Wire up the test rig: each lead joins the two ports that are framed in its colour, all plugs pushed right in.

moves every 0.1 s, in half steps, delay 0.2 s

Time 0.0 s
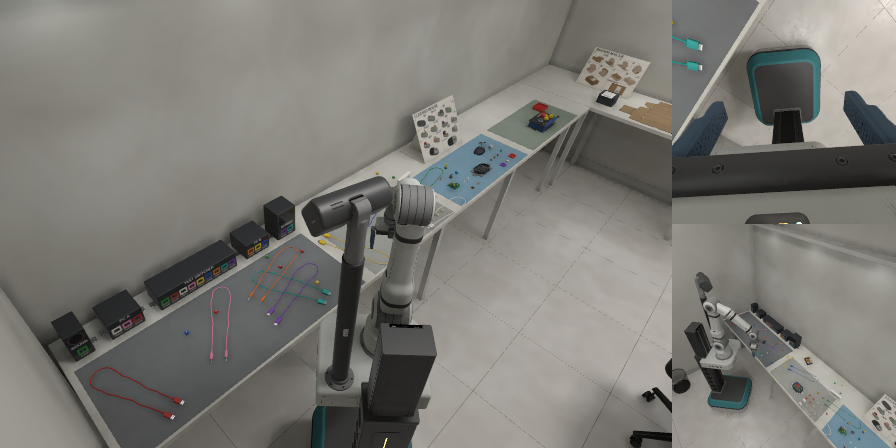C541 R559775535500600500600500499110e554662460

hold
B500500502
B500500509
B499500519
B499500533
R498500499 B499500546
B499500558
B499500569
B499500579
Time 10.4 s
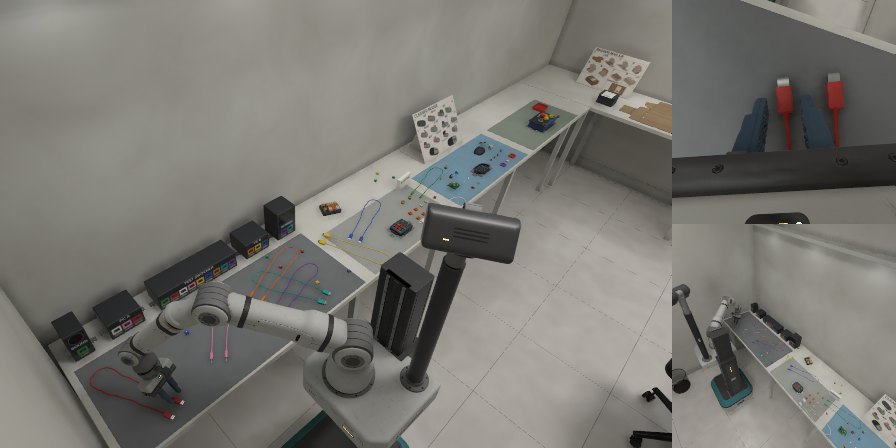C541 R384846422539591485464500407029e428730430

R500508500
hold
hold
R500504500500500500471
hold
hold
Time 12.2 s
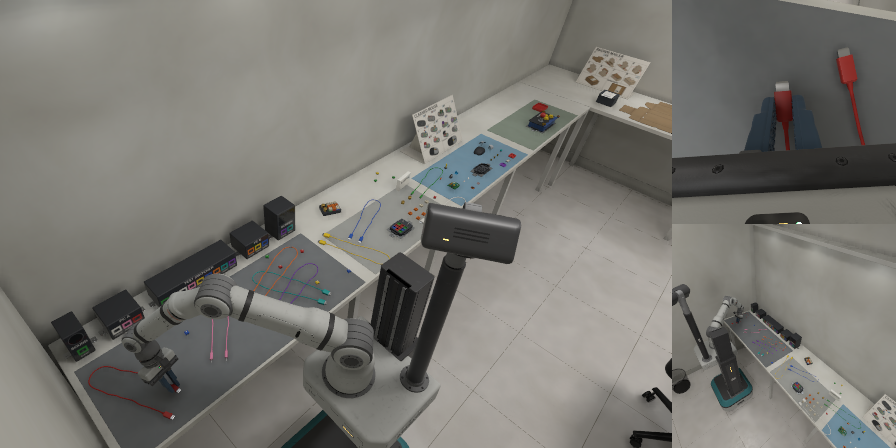C541 R380839433535591476444500417015e430726439

R469472576500548500500
R469472576499548502500
R470472574499548502500
R470472574500552500500
R469476576500558500500
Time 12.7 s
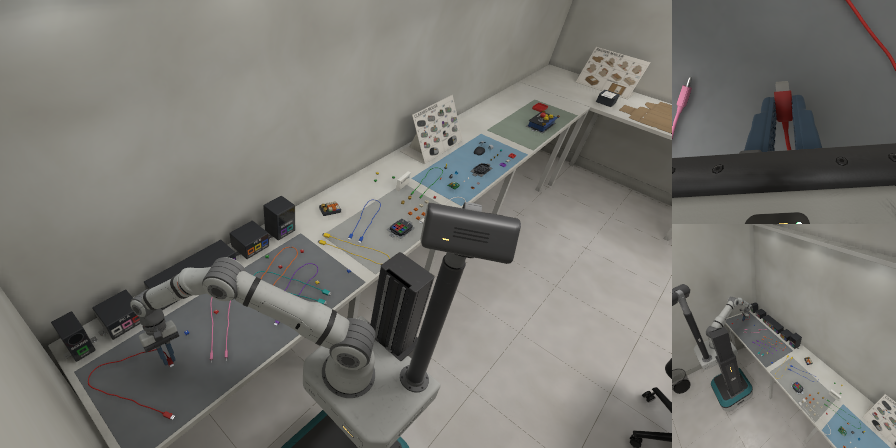C541 R372832452521591464414499448015e433726453

R472478575500562500500
R475480572500562500500
R481482566500564500500
R480484561501564503500
R484486559501564503500
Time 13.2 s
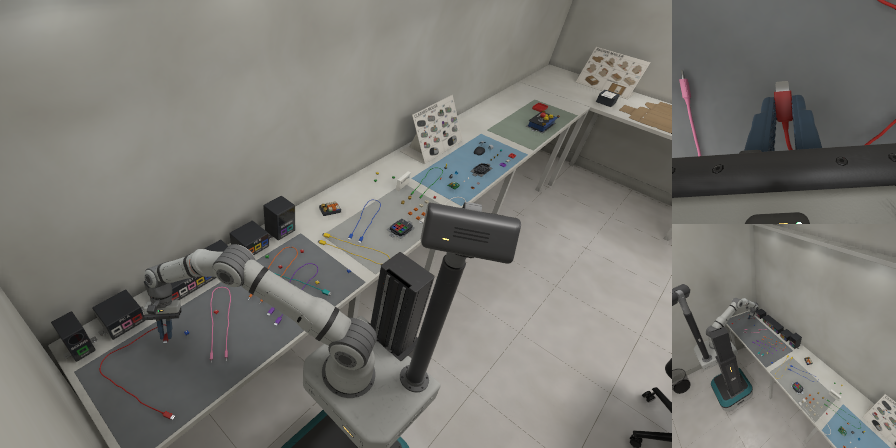C541 R365826471500591458400500501015e438725464

R486488555500564500500
R488490554500564500500
R489492552500564500500
R492492551500564500500
R493492549500564500500
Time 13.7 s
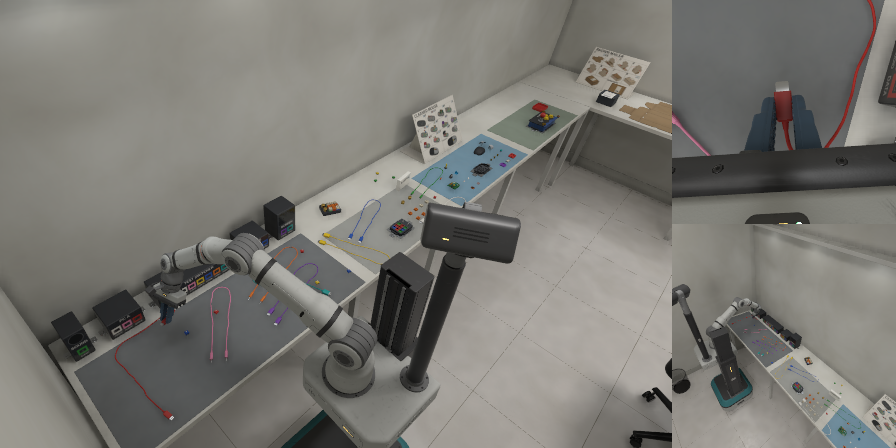C541 R362824485476591465417500555015e444719470

R493494548502564501500
R495494548502564501500
R498494547500564500500
R499494546500566500500
R500496544500566500500
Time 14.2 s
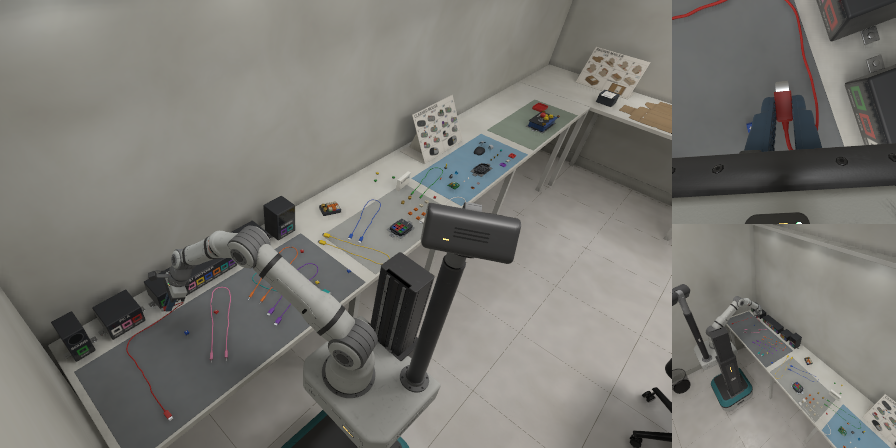C541 R360822497462591482456499590015e447714471

R500498542500564500500
R502498543500564500500
R503496541500564500500
R506496540500566500500
R506498540500566500500
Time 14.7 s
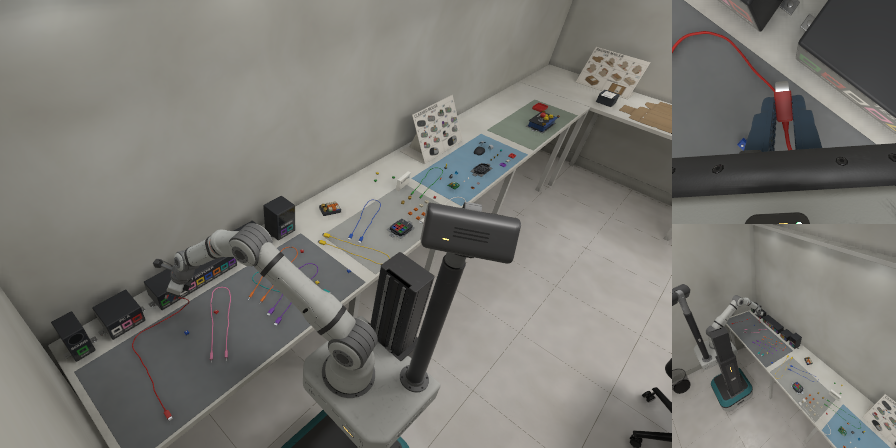C541 R361822508458591505512500599015e449711470

R507500538500564500500
R508500535500560500500
R507500528500548500500
R504500520500536500500
R503500512500520500500
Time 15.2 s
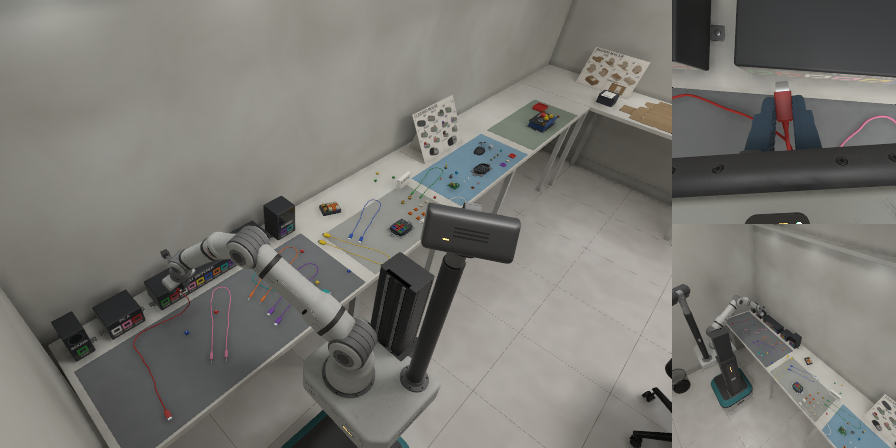C541 R362821518468591527565500576015e447712468

hold
hold
hold
R499524497
R496548494
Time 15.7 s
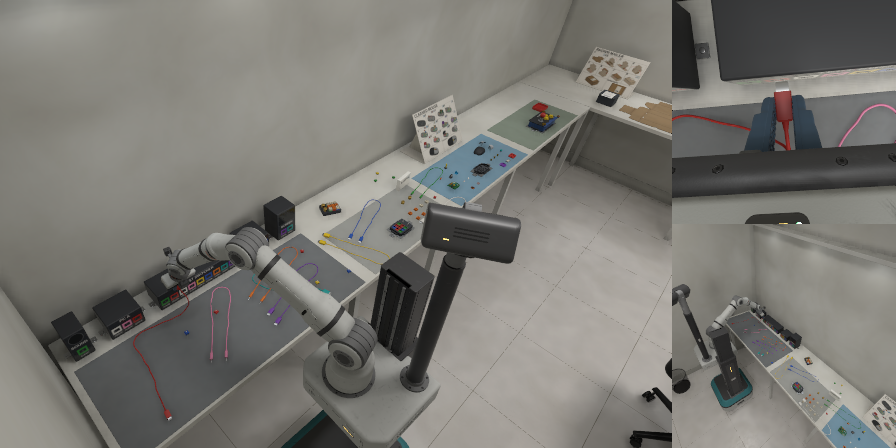C541 R363821520471591530571500570015e446713468

R494570493
R493572492
R494566493
R495552496
R499530497
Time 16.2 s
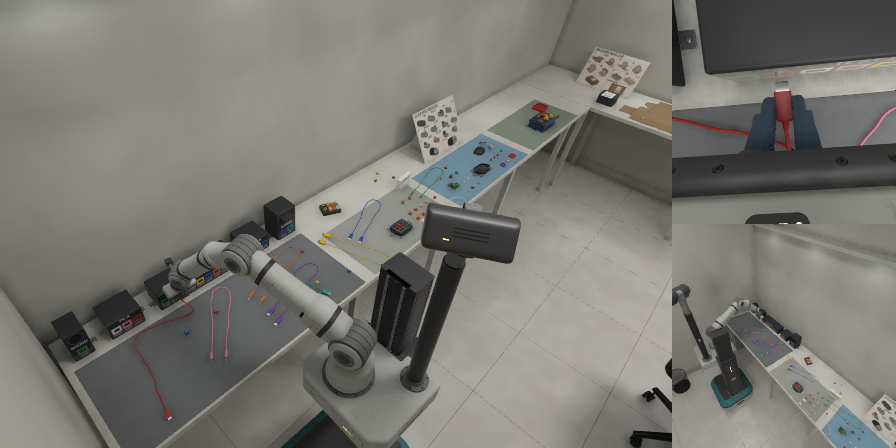C541 R361837518471591530571500570015e441723469

hold
hold
hold
R496500505
R492500507500498500500
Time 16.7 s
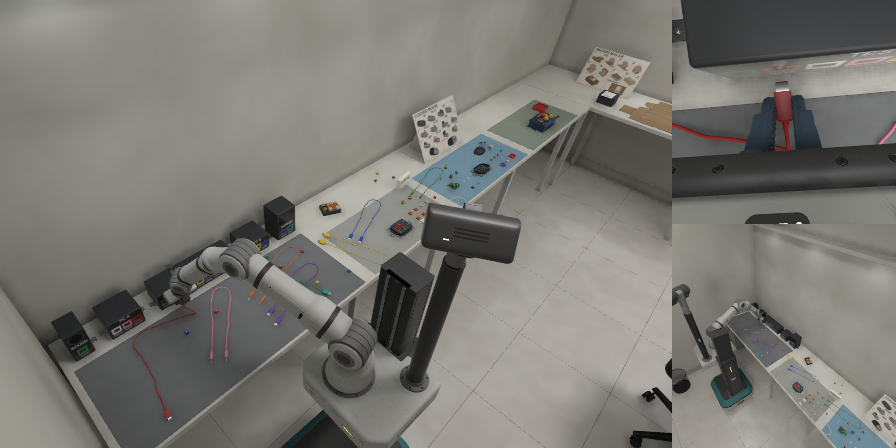C541 R361841518471591530571500570015e440726470

R491500509
R494500508
R495500506
R495500506
R494500508
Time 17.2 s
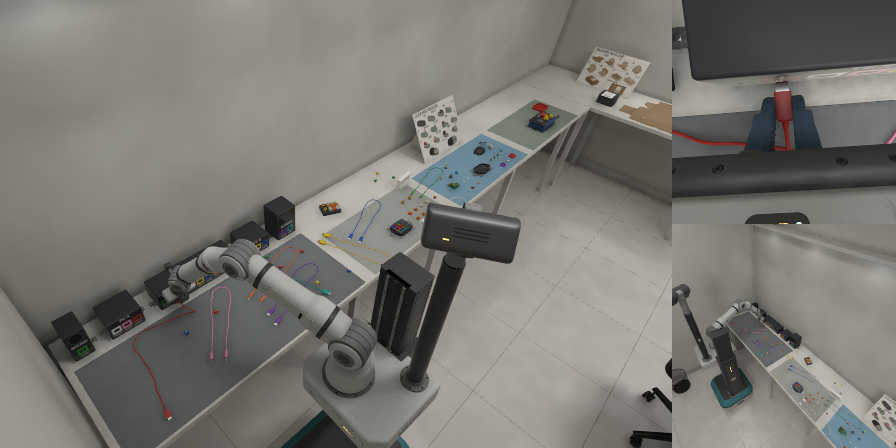C541 R359841520471591530571500571015e440728470

R492500507
R492500507
hold
hold
hold
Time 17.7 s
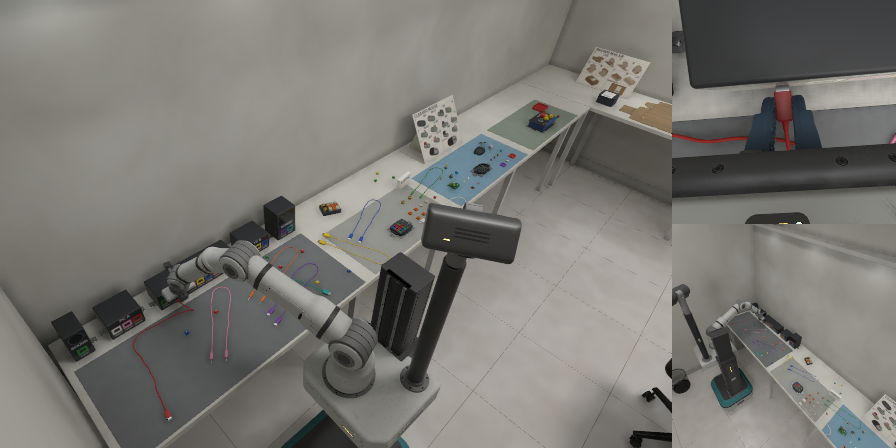C541 R359841521471591529571499571015e439729471

R492500507
R486500511503500503500
R482502516505500504500
R481502518
R484502515
R485502513
R491500509
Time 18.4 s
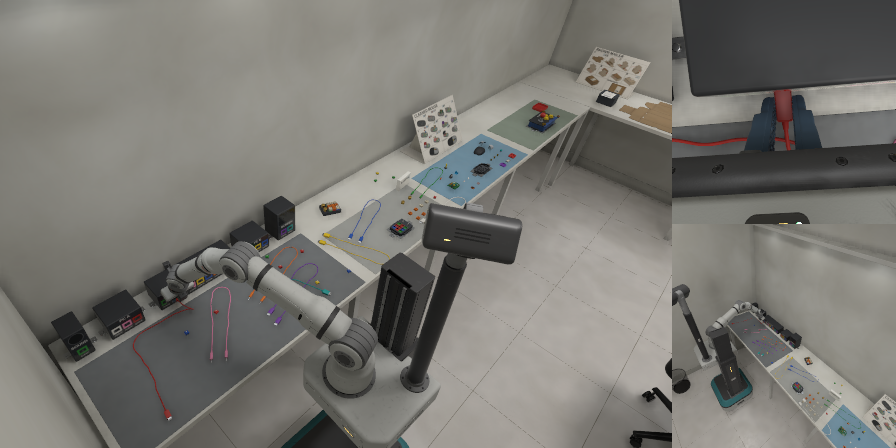C541 R358841522471591530571499571015e439731471

R497500503499500502500
hold
hold
hold
R497498501
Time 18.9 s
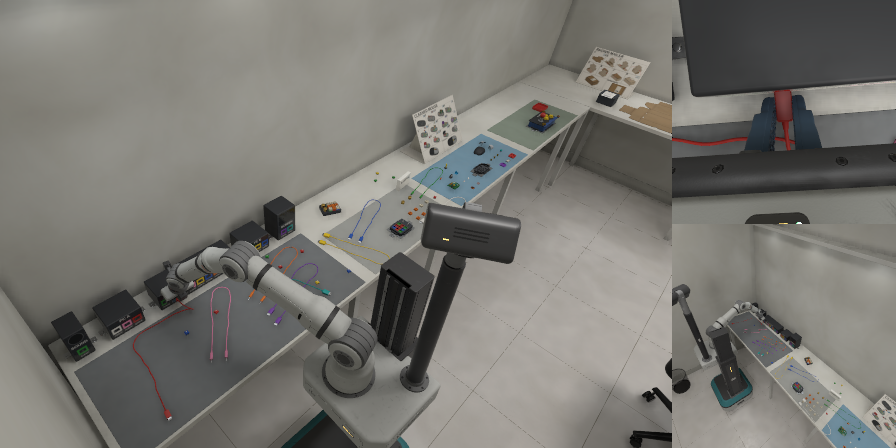C541 R358841522471591530571500571015e439730471

R498498499500498500510
R499498497500498500509
R499498497500500500500
hold
R500496500
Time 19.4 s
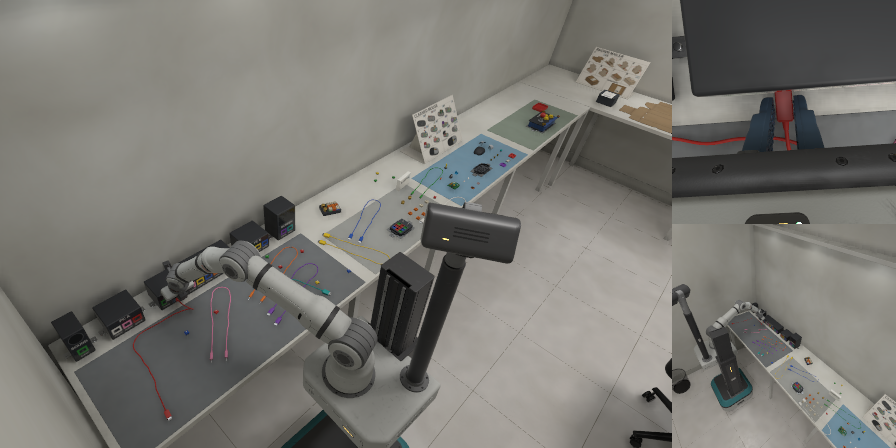C541 R358841521471591529570500571024e439730471

R503476497
R507450490500496500500
R503426470500476500500
R498420453500456500504
R489424442500442500500
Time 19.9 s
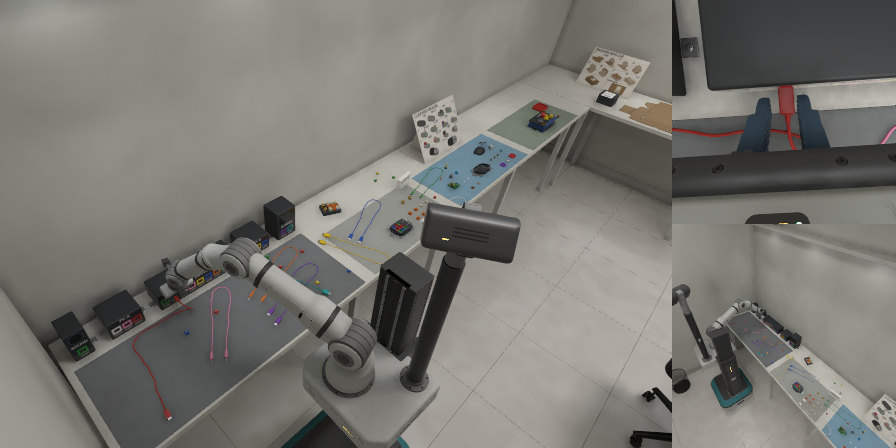C541 R358834520470591529569500573024e441725470

R484436440500436500500
R482444439500432500500
R482450439500430500504
R485454438500430500500
R488460435500432500500
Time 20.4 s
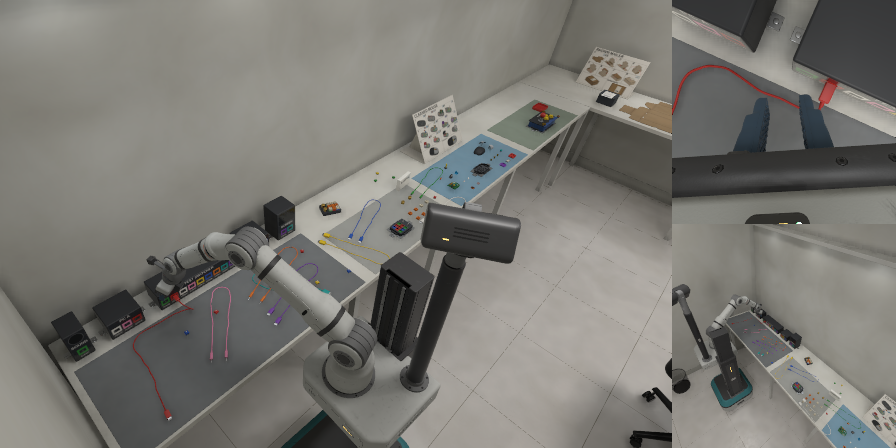C541 R355815503459591507516500599032e447709465

R492470430500432500500
R499480425500432500500
R506490421500430500500
R509498418500430500503
R513506414498432499500
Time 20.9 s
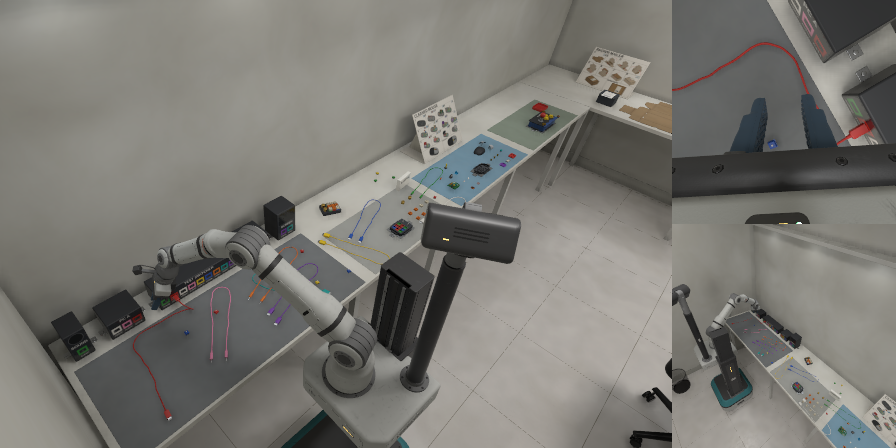C541 R354809487461591484462499592032e448707463

R517512411498432499500
R521518411500432500500
R525522408500432500500
R530528406500432500500
R531532404500432500500
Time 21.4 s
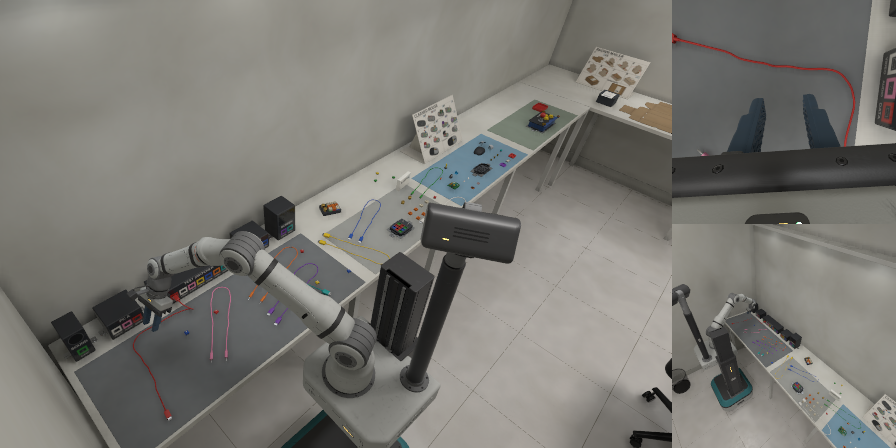C541 R359812462479591463412500548035e444709457

R534536403500432500500
R535540401499432497500
R536544402499432497500
R536546402500434500500
R538548403500436500500
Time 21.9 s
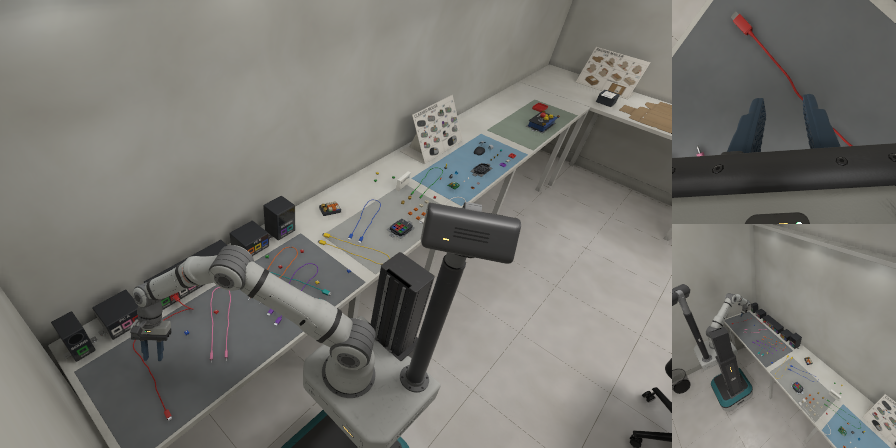C541 R367821437505591458401500489035e437713446

R537546409500440500500
R529538428498452499500
R521526450498466499500
R512514475500482500500
hold
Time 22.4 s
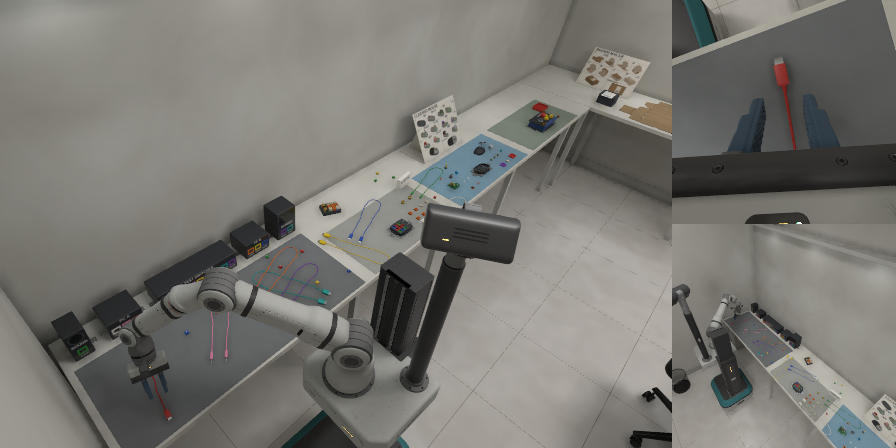C541 R375832416524590465417500444035e432719433

hold
hold
R500498500500500500500
R501502498
R505516494500498500500
R510532487500496500494
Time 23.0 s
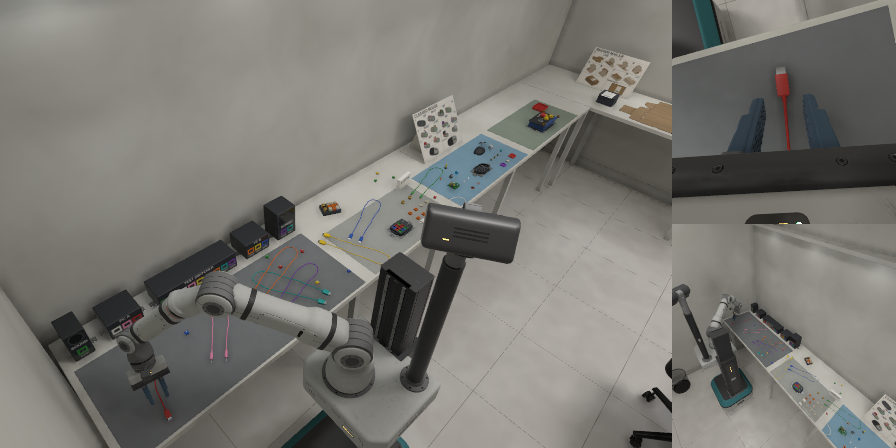C541 R376833415525591466419500442035e432720432

R515550483500494500500
R518560480500494500500
R516558485500496500500
R509546491
R503530497499498502500
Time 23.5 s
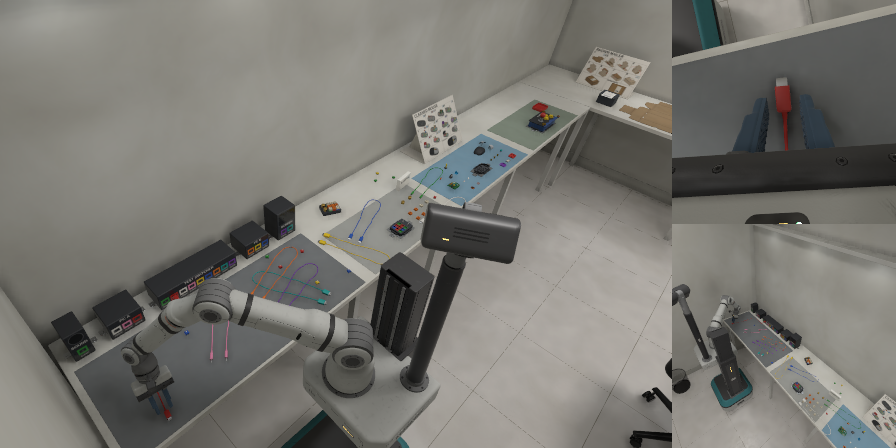C541 R379845411526591467421500439029e429726430

R501516498
R500506500500500500500
hold
hold
R500500500500500500471
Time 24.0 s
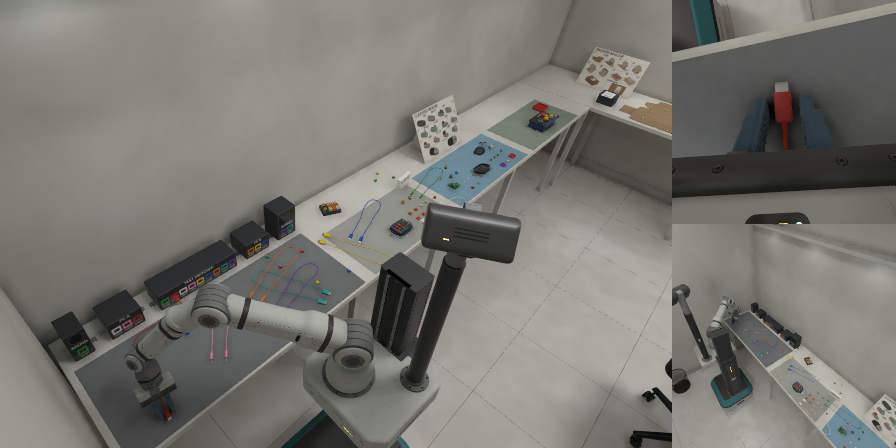C541 R380849410526591467421500438029e428729429

hold
hold
hold
hold
hold
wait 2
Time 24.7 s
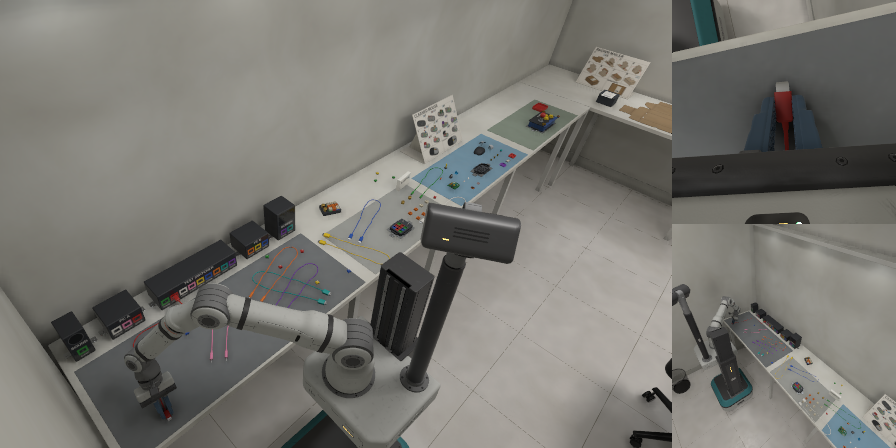C541 R380849410526591467421500438015e428729429

R495480506500508500500
R488458516500520500500
R479446532500538500500
R471452544500554500500
R463458551500562500500
R462464553500566500500
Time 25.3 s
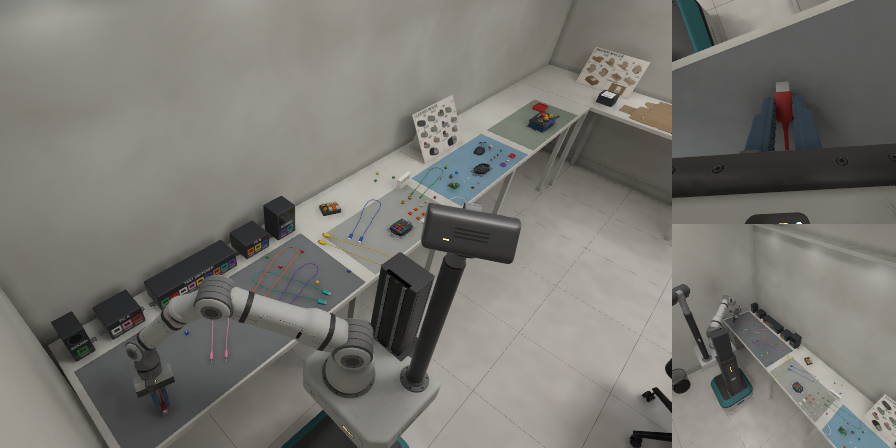C541 R376840416517591462409500459015e431722434

R462468553499566502500
R461468555499566502500
R462470558500564500500
R462472558500564500500
R463476556502566501500
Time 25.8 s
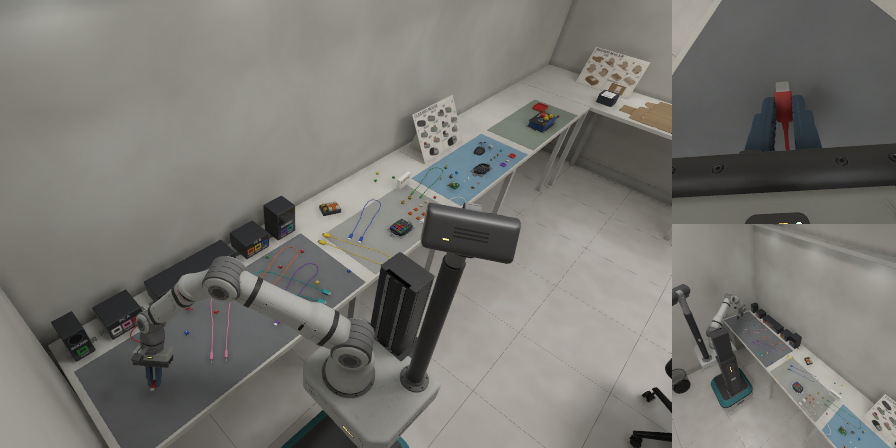C541 R366831430493591458401500517015e436715443

R462476558502566501500
R464480558500566500500
R465484561500566500500
R465486561500566500500
R465488561500564500500
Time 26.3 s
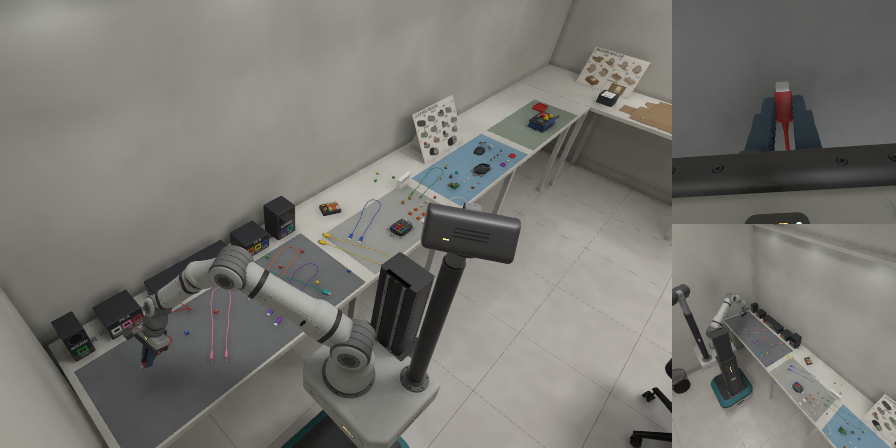C541 R357827444473591468424500565015e439711447

R465492561500564500500
R466496564500566500500
R468498565502566501500
R471500564502566501500
R471502564500566500500
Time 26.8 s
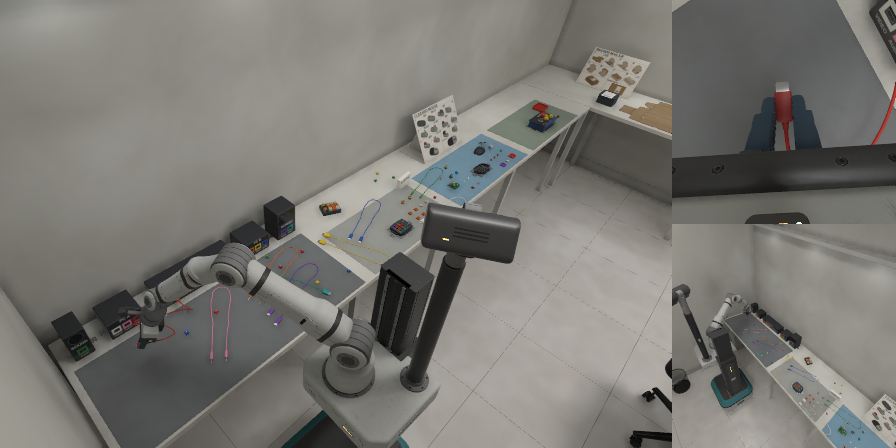C541 R347824462459591491478500598015e440711449

R471506564500566500500
R472510564500568500500
R472514564499568502500
R472520564499566502500
R474528565500564500500
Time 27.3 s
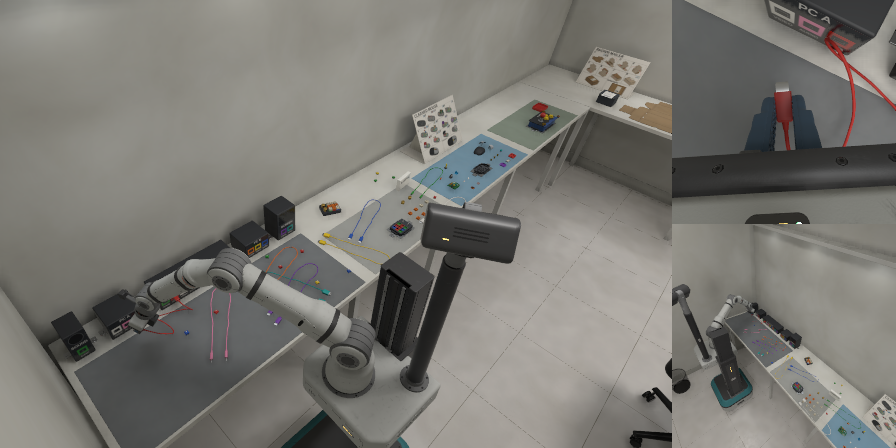C541 R340826478461591515536500593015e436719451

R477540555500554500500
R481550542502540501500
R486552525502522501500
R492546512
R497528505
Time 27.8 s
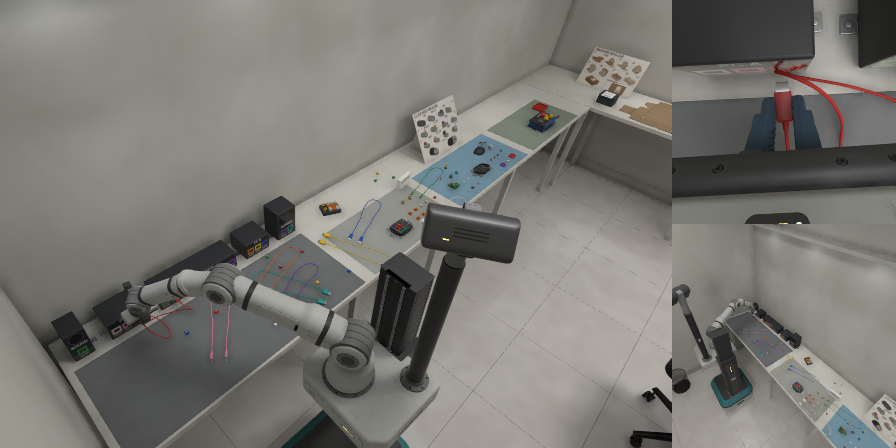C541 R334837491471591530570500571015e429737453

hold
hold
R501498498
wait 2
R497500501
R496502505
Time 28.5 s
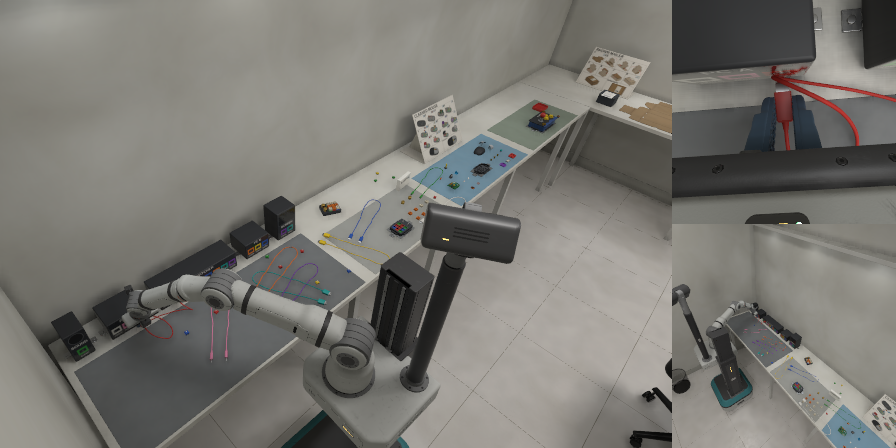C541 R334841491470591530571500571015e429741453

R495502506
R494500508
R493500506
R493502506
R493500506
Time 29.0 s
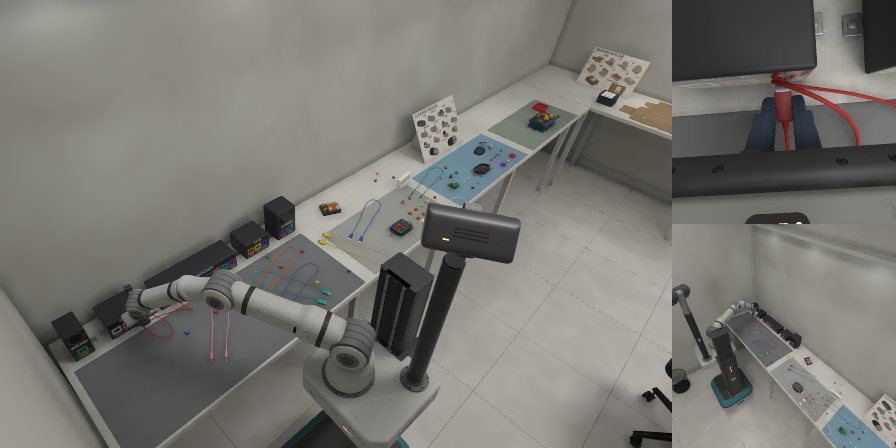C541 R333841493471591530571500571015e428743454

R492500507
R492500507
hold
hold
R490500508501498503500
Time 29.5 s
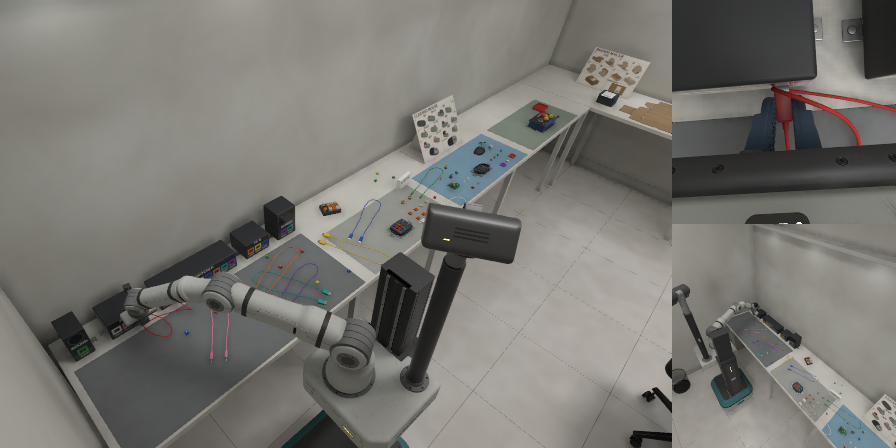C541 R332841493471591530571499571015e428745454

R485500513503498503500
R482502516505500504500
R481502518504500506500
R482502516
R485502513
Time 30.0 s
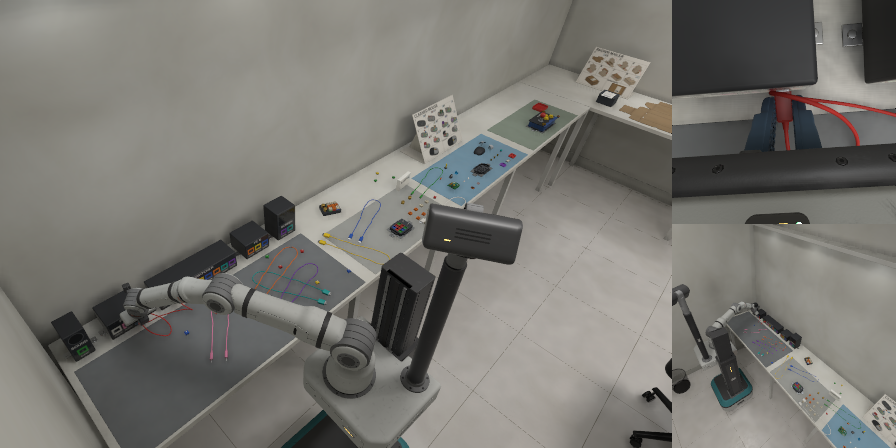C541 R331841494471591530571499571015e428747455

R490502508501500503500
R496500505
R497500503
R497500503500500500500
R497500503500500500500
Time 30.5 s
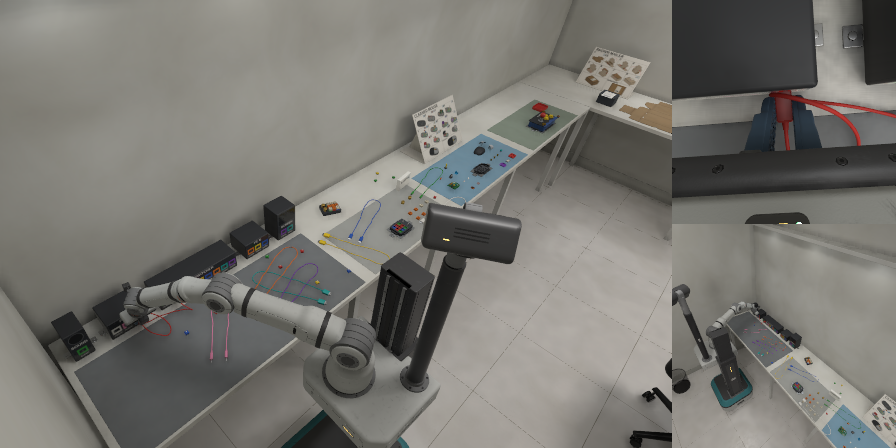C541 R331841494470591530571500571015e428746455

hold
hold
R498498499
R501498498500498500510
R501498498500498500509
R501498498500500500500
